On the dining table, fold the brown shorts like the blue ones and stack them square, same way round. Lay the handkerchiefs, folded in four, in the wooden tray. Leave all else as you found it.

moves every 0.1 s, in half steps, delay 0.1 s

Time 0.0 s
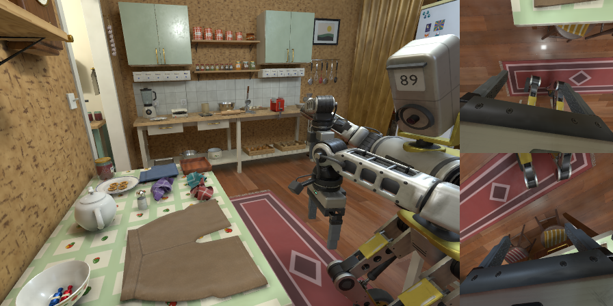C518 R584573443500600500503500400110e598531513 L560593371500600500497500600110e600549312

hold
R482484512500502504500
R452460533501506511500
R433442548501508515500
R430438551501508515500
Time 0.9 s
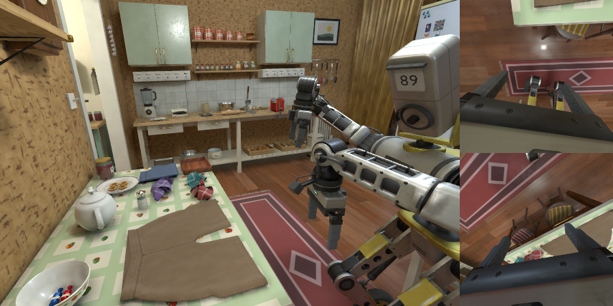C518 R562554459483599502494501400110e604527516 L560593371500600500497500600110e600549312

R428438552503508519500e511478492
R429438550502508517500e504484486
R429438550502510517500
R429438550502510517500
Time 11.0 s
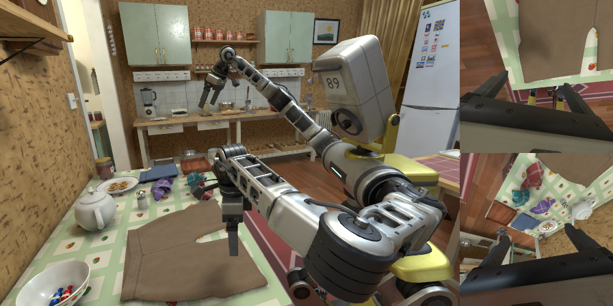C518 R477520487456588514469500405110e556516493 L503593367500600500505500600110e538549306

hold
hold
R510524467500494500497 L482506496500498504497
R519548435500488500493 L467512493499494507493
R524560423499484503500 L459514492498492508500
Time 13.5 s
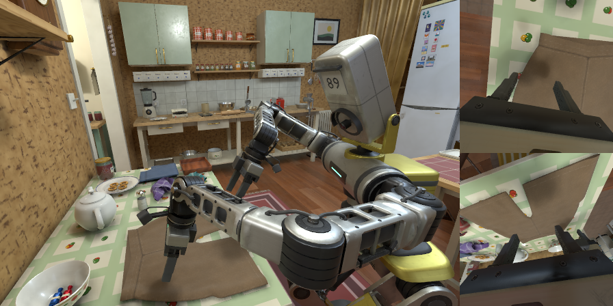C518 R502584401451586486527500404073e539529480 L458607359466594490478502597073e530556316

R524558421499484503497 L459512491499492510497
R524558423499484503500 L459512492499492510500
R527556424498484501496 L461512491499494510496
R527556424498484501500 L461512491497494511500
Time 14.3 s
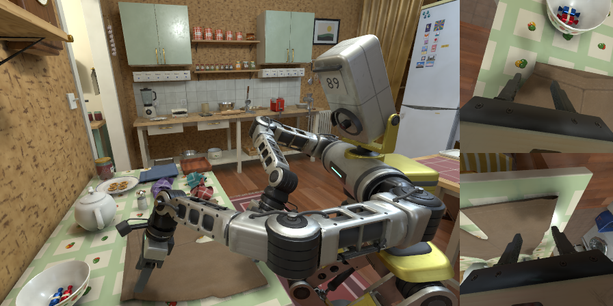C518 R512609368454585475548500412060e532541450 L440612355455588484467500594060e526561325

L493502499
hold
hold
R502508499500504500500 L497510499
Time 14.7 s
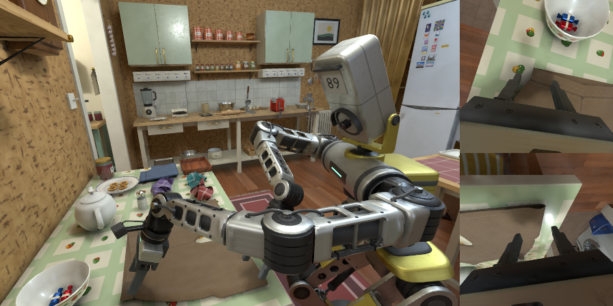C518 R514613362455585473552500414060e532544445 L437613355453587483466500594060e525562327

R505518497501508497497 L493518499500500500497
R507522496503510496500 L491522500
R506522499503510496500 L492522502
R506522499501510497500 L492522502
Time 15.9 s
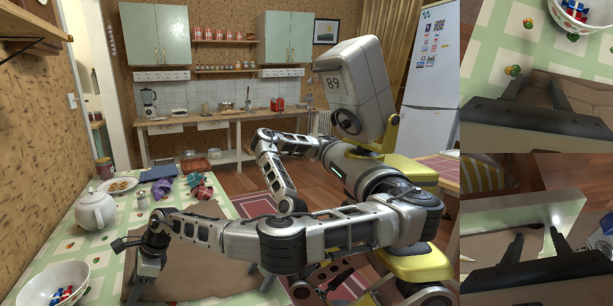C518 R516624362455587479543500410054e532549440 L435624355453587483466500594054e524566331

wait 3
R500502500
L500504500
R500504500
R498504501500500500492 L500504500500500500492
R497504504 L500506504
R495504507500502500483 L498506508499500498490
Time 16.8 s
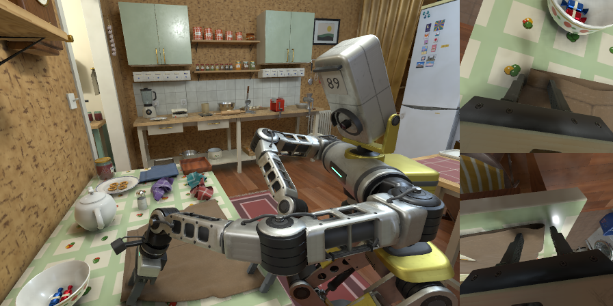C518 R516624362454586479543500410046e532549439 L435624355453587483466499594046e524567331

R494504510 L497504511
R494504510499500498490 L496504509500500500490
R494504510 L495506512
R496504509500500500492 L495506512500500500492
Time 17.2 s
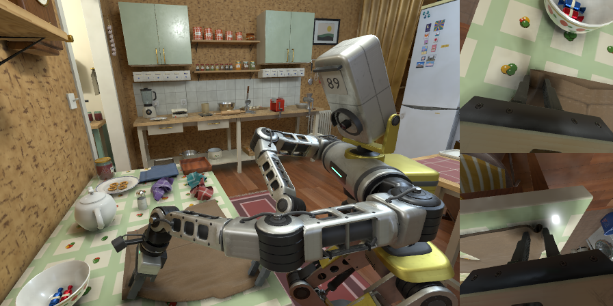C518 R515624363454586478543500410027e531549441 L434624357453586483465500594027e523567333

R495504512 L495506512
R495504512502500499491 L496504509499500498491
R493504513 L495506512
R494506510501500497494 L495506512500500500495
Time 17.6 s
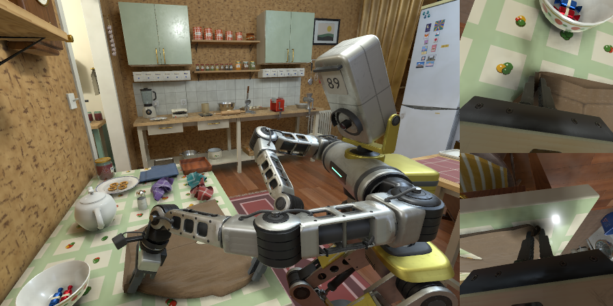C518 R514624365454586479543500410011e531548443 L433624359453587483465500594010e523567335

R496506509499500498494 L496506509500500500495
hold
R498506505
R499506503
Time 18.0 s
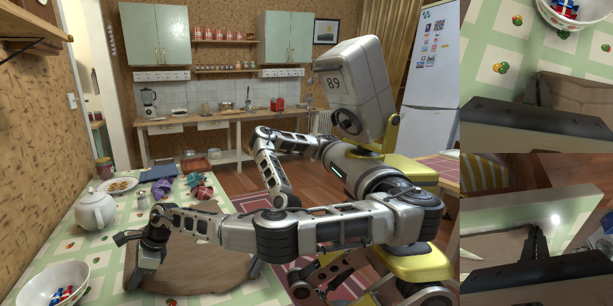C518 R513624367455586478543499410004e530548445 L433624361453586482465500594005e522567337

L499506503500500500490
hold
hold
R497482504 L498490501
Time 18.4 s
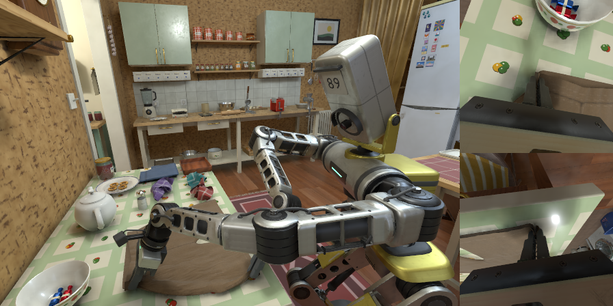C518 R513624367455586478543499410004e530548445 L433624361453586482465500594005e522567337

R497458506496500497500 L497474504499500503500
R496444509 L497466506498500505500
R494446514495500498500 L498466508498500505500
R493450520495500498500 L496470509498500505500
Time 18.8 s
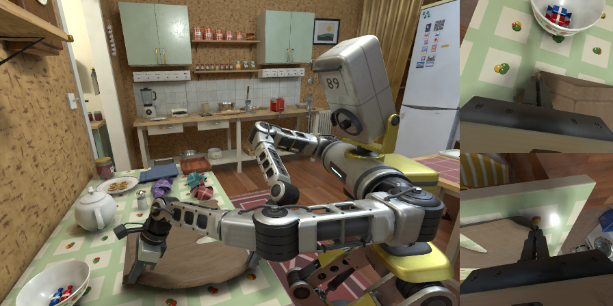C518 R513615369455586476543497410004e531545449 L433619362451585482465500594004e522565337

R490452524495500498500 L493470513498500505500
R488452529495500498500 L492472515498502505500
R488454532495502498500 L492474515498500505500
R486458537495500498500 L492474518498500505500
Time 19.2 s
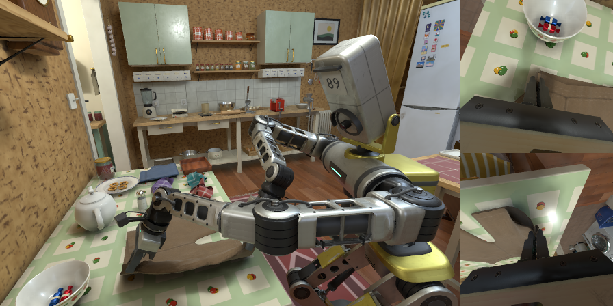C518 R510605374456586472543493410004e531540458 L431613364448583481466500594004e522563338

R483462541496500497500 L492474523498500505500
R480464547496500497500 L491478525498500505500
R480466547495500498500 L488480525497500504500
R480468552495500498500 L487482527497500504500
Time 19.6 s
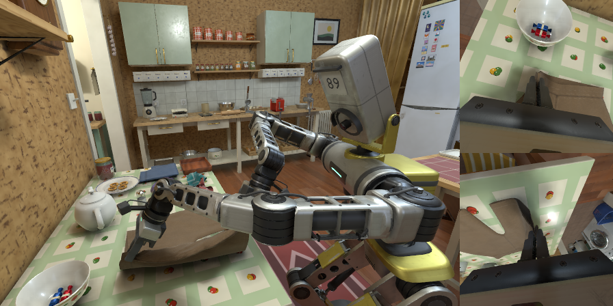C518 R507597383458585469542489410004e533537469 L430608369445581480465500594004e522561342

R478472555495500498500 L488482529497500506500
R477476558494500497500 L488486532
R475480559 L488488532498502505500
R476484561495500498500e523502560 L487490534498502505500
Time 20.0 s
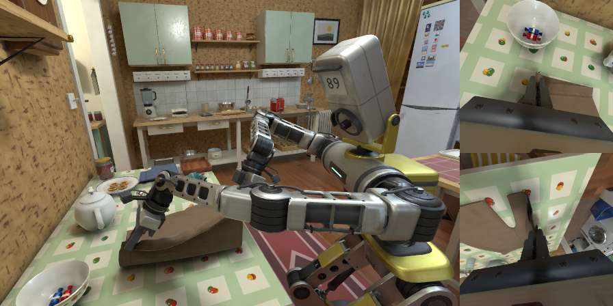C518 R502591395459584466542484411004e536538483 L427604376442579479465500594004e521560350

R474486562495500498500e524508562 L486492533498500505500
R473490564495502498500 L487494534498500505500
R476494561496502497500 L488496532498500505500
R484498538497500499500 L490498519
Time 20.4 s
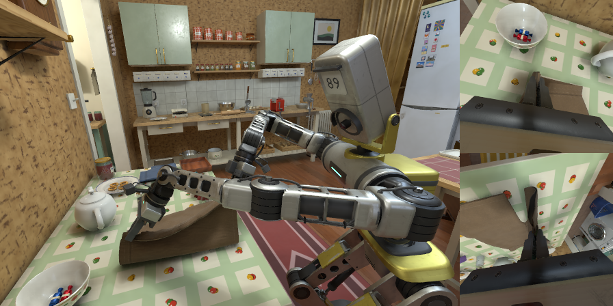C518 R497588409460583463541480411004e541540496 L424602383439576478466500594004e522561361

L497500506499500503500
R500500500
L499498498500500500500
hold
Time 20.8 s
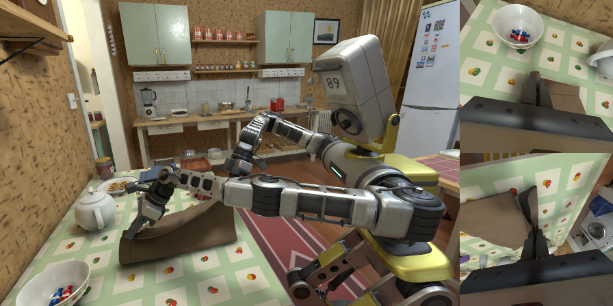C518 R496588412460583462542479411004e543542501 L424602384438575477466500594004e523562366

hold
hold
hold
hold
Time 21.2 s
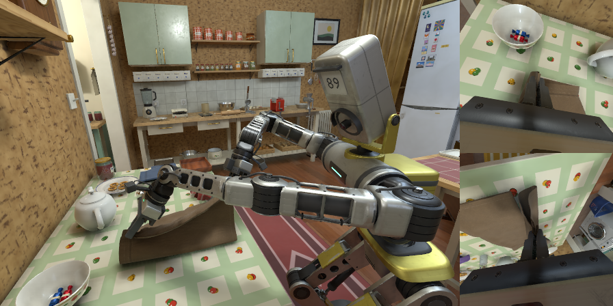C518 R496588412460583462542480411004e543542501 L424602384438576477466500594004e523562367

hold
hold
hold
R499500498 L501500497
L500500496 B500500498
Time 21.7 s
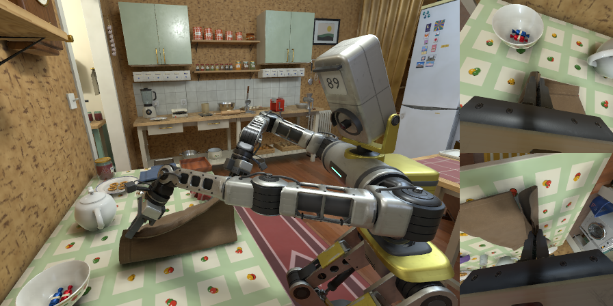C518 R496588412460583462542480411004e543541501 L424602385438576478466500594004e523562367

R500500496500498500500 L499500494 B500500496
L501500493500498500500 B500500494
R499500494 L501500490 B500500492
R500500491500498500500 L501500486500498500500 B500500490
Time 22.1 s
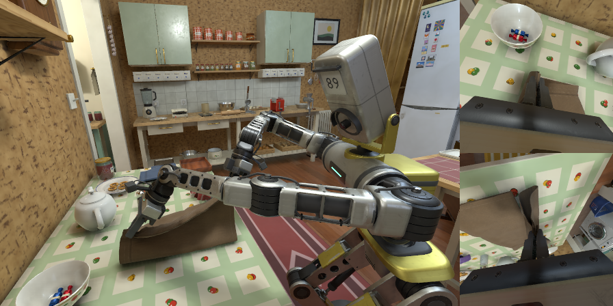C518 R496588413460583462541480411004e544542501 L424602385438576478466500594004e523562366

R501500488500496500500 L503500480500498500500 B500500489
R500500487500496500500 L503500476500496500500 B500500487
R499500482500496500500 L503500471500496500500 B500500485
R499500480500496500500 L504500469500496500500 B500500484
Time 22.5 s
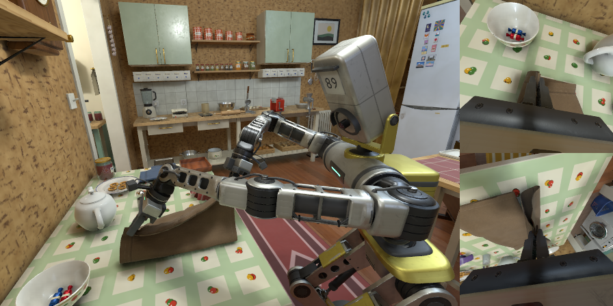C518 R496588414459583463540480411004e546542501 L423602388438576479467500595004e520561363

R499500478500494500500 L504500461500494500500e498488458 B500500483
R499498473500494500500 L505500459500494500500 B500500481
R499498473500494500500 L506500456500494500500 B500500480
R498500471500492500500 L507500453500492500500 B500500479
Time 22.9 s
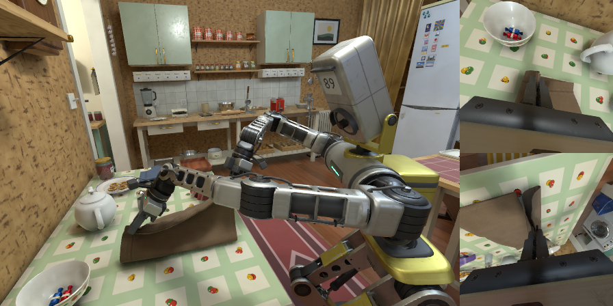C518 R496588415459583463539480410004e548542501 L423602390438575479469500595004e517559360

R497500470500492500500 L505500450500492500500 B500500478
R498500467500492500500 L506500447500492500500 B500500477
R500500466500492500500 L505500443500492500500 B500500476
R499500464498490501500 L507500442500492500500 B500500476
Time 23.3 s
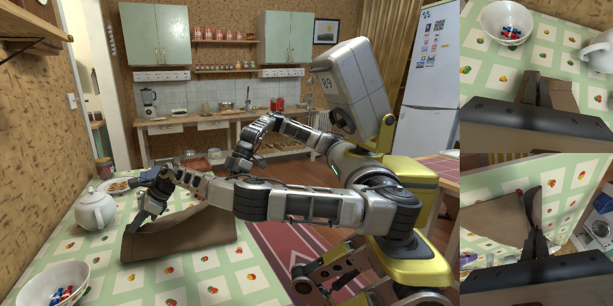C518 R496588416459583464539480410004e551542500 L423602391437575480469500595004e513558356

R498500462498490501500e486496474 L506500440500490500500e503490455 B500500476
R498500462500490500500 L505498438500490500500 B500500476
R497498461500490500500 L507498437499490498500 B500500475
R497500461500490500500 L507500437499490498500 B500500475
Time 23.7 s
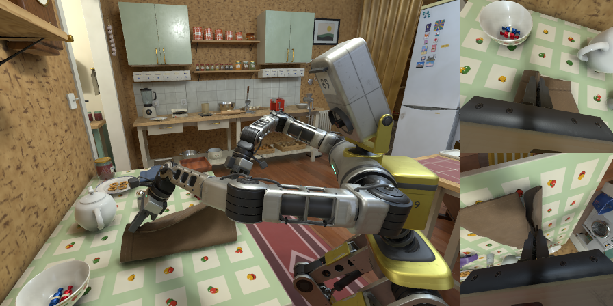C518 R496588416458583463539480410004e555542499 L423602392437575480469500595004e510557353

R498500462500492500500 L506500440500490500500 B500500475
R498500462500492500500 L507500437500492500500 B500500476
R498500462500490500500 L506500435500492500500 B500500477
R497500461500490500500 L506500435500490500500e506492456 B500500478
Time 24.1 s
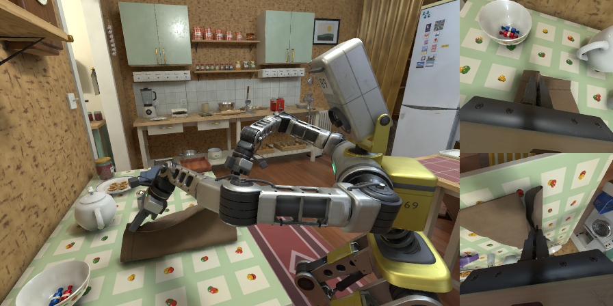C518 R496588417458583464538480410004e558542497 L423602392438576480470500595004e506556350

R498500462500490500500 L506500440500490500500 B500500478
R499500464500492500500 L506500444500492500500 B500500479
R498500467500492500500 L506502444500492500500 B500500480
R498498467498492501500 L506500444500492500500 B500500481
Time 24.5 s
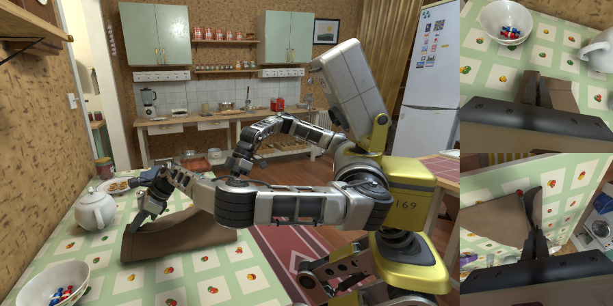C518 R496588416458583464538480410004e561543495 L423602391438576480469500595004e504555347

R498498467498492501500 L506498447500492500500 B500500482
R497500470500492500500 L504500452500492500500 B500500484
R498500471500492500500 L505500454500492500500 B500500486
R499500473500494500500 L504500457500494500500 B500500488
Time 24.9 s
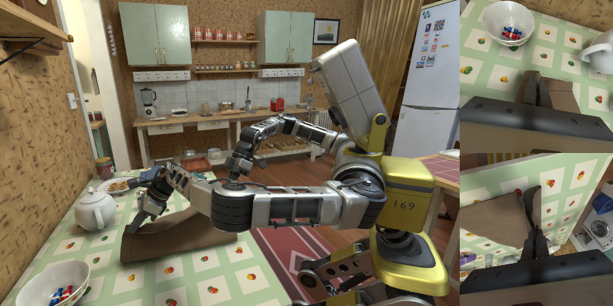C518 R496588415459583463539480410004e563544493 L423602390438576479468500595004e502556345

R499500478500494500500 L504500461500494500500e507494476 B500500489
R499500480500494500500 L504502466 B500500490
R498500483 L503500471500496500500 B500500492
R500500484500496500500 L503500476500496500500 B500500495
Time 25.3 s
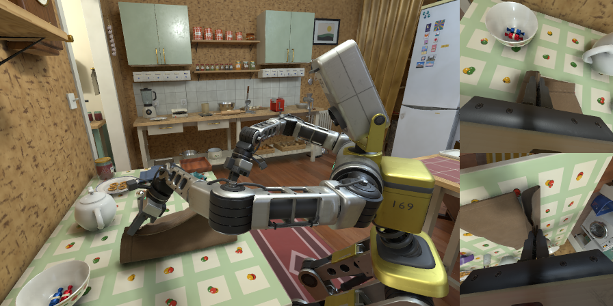C518 R496588414459583462540480411004e563545491 L423602388438576479468500595004e502555343

R500500487 L502500478500496500500 B500500497
R500500491500498500500 L502500483
R501500493500498500500 L501498488500498500500
R500500496 L501500493
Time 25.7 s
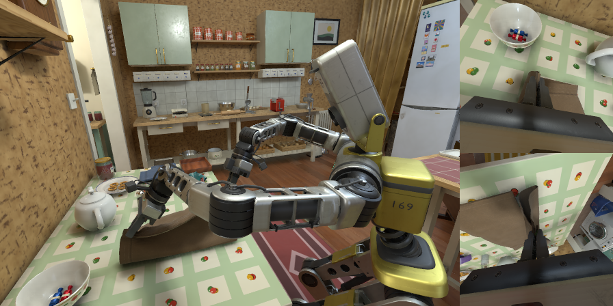C518 R496588413459583462541480411004e563545490 L424602385438576478466500594004e502555341

R500500496 L500500496
hold
hold
L500500500
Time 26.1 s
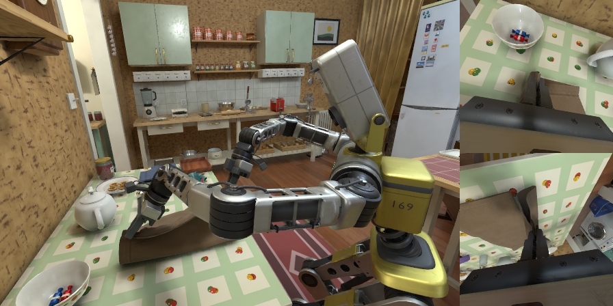C518 R496588412460583462542480411004e563545489 L424602384439576478466500594004e502556340

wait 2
R489502526495504496500 L492500515497500499500
R478504553492508493500 L487502530494500501500
R474506566491512491500 L485504540491500500500
R477508562491512491500 L483506536493500499500
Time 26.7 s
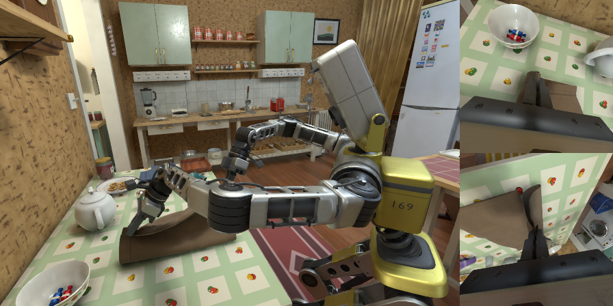C518 R493589419461583460537475411004e564547492 L422603389439575475466503594004e501556344

R476512561491512491500 L485506535493500499500
R476518561491510491500 L485510535494500501500
R478520557491510491500 L486510533494500501500
R478522555493512490500 L485512531493500499500
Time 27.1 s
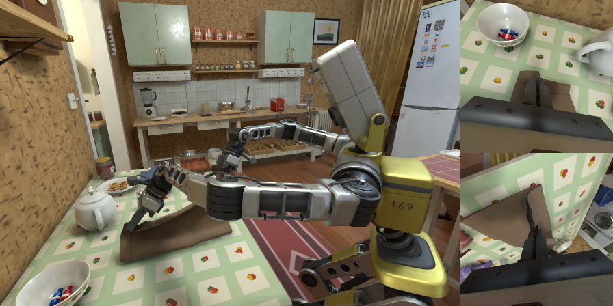C518 R488592432463583458528467410004e566552498 L419604396439574472465507593004e499557355

R480526552493512490500 L487514530493502499500
R481530549493510490500 L487516530493502499500
R482532546491510491500 L487518527493500499500
R484532543490510490500 L489518526494500501500
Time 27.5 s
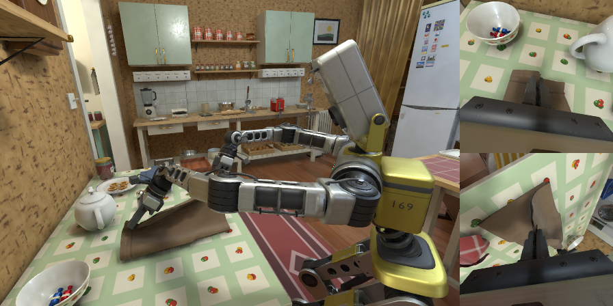C518 R484597443465582455519459411004e567557501 L416607403439573468466513593004e498559366

R485536540492510489500 L491520521494500501500
R487536534493510490500 L492520518493500499500
R488540529493510490500 L491522516493502499500
R491540525491508491500 L492522515493502499500
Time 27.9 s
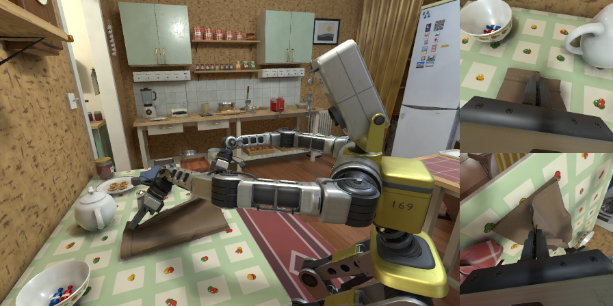C518 R481605451468582452509452412004e567563502 L414612407440571464466517592004e499563376

R492542518491504491500 L493524513493500499500
R493544517490500494500 L496524509493500499500
R497544511490498494500 L497526506493500499500
R498542508491500496500 L497522504493500499500
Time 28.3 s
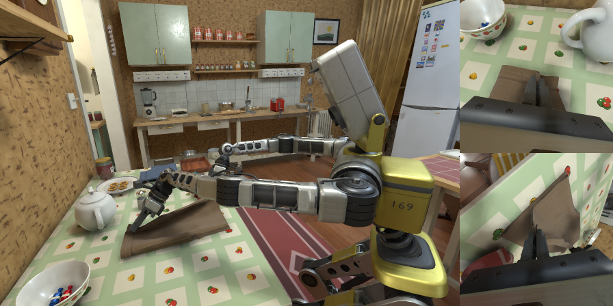C518 R480614455471579447504445416004e566570500 L413617410440570461466522592004e502568385

R499526503494500497500 L499514503
L500504500
hold
hold
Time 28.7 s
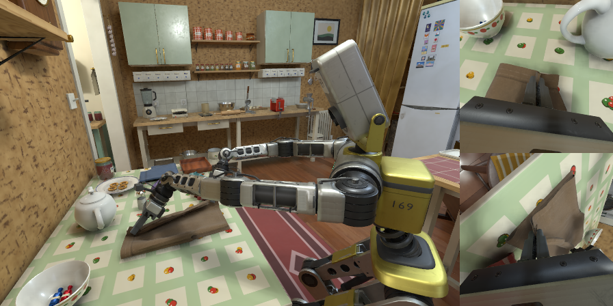C518 R480619456473578444503442418004e566574499 L413619410440569459466524591004e504571390

R498498505503500501509 L497500504504500503510
R496496509505500502521 L496498509508500502521
R495494512508500502500 L498496513508500502500
R497492511508500502505 L497496515508500502505
